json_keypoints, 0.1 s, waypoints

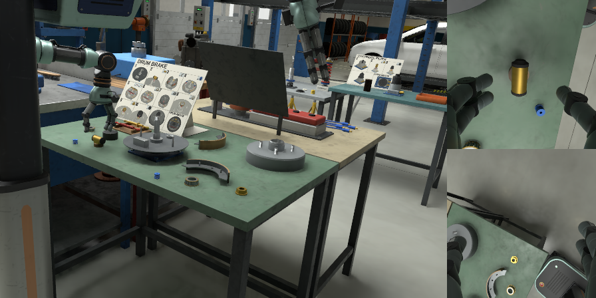R 434 -369 405, 42 -15 -90, -75 -61 -25, 126, tips 0 -75 146, 12 74 147, -12 74 147. L 319 425 71, -10 -2 -99, -98 -18 10, 74, tips 0 50 146, 12 -41 147, -12 -41 147. Base. Camera -362 -889 490, 67 67 -31, 72 -69 8
{"right": {"points": [383.5, -350.5, 512.7, 488.5, -323.9, 423.2, 378.9, -413.6, 387.3], "thumb": [0.0, -74.9, 145.6], "index": [11.5, 73.6, 146.7], "middle": [-11.5, 73.6, 146.7]}, "left": {"points": [331.6, 426.6, 190.3, 273.3, 416.0, 75.8, 365.5, 433.3, 66.1], "thumb": [0.0, 50.3, 146.0], "index": [11.5, -41.1, 146.9], "middle": [-11.5, -41.1, 146.9]}, "base": [0.0, 0.0, 0.000]}

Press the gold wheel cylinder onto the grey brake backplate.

{"right": {"points": [383.2, -350.1, 512.6, 488.3, -323.5, 423.2, 378.7, -413.2, 387.1]}, "left": {"points": [330.9, 427.1, 190.1, 284.1, 418.9, 74.3, 353.5, 431.7, 67.1], "thumb": [0.0, 38.7, 146.0], "index": [11.5, -26.9, 146.9], "middle": [-11.5, -26.9, 146.9]}}
